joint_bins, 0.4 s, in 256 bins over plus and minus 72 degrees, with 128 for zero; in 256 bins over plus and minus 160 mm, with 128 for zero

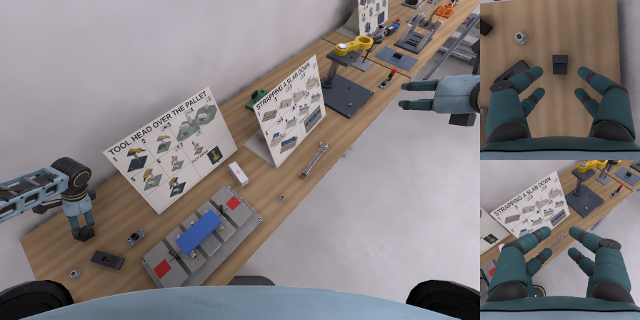R joints -28 71 41 127 66 -62 112, 499 -389 1269, 76 7 -64, 9 -100 0, 24, tips 19 -20 131, 19 20 131, -19 20 131, -19 -20 131. L joints 35 68 -72 81 59 -77 -119, 329 517 905, -29 34 -89, 78 63 -1, 48, tips 19 32 131, 19 -32 131, -19 -32 131, -19 32 131. Torso joints 900. Base. Head 0 57. Camera 123 0 1587, 54 0 -84, 0 -100 0

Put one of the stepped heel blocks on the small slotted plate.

128 128 128 128 128 128 128 54 128 128 128 128 128 128 128 128 128 128 128 128 127 127 128 126 128 130 127 110 128 128 128 128 128 128 128 128 128 128 128 128 128 128 128 128 128 128
